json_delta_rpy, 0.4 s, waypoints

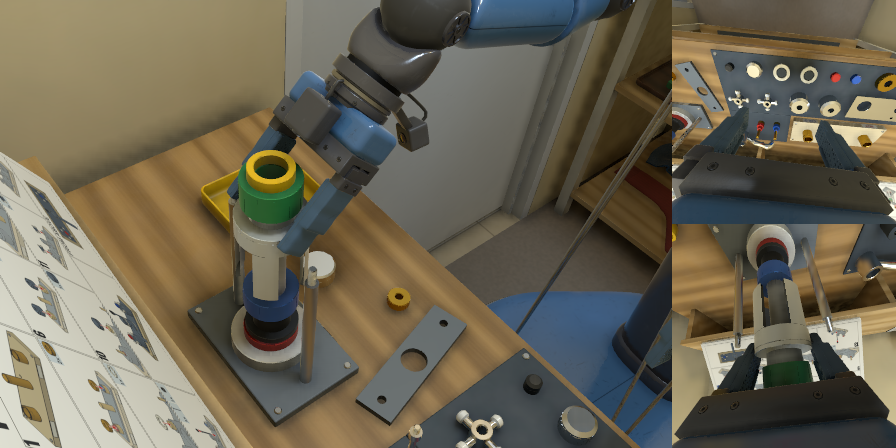R 687 -109 207, 70 7 -71, -10 100 0, 69. L 467 221 184, 28 0 -96, 0 100 0, 94. Base. Camera 916 297 703, -41 -54 -73, -84 54 6

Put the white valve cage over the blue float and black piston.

{"right": {"position": {"x": -0.3, "y": -0.2, "z": -27.6}, "rotation": {"roll": 0.0, "pitch": -0.1, "yaw": 0.0}, "grip": 0.61}, "left": {"position": {"x": -0.2, "y": 0.2, "z": -0.1}}, "base": {"forward": -0.1, "left": 0.0, "turn_left": 0.0}}
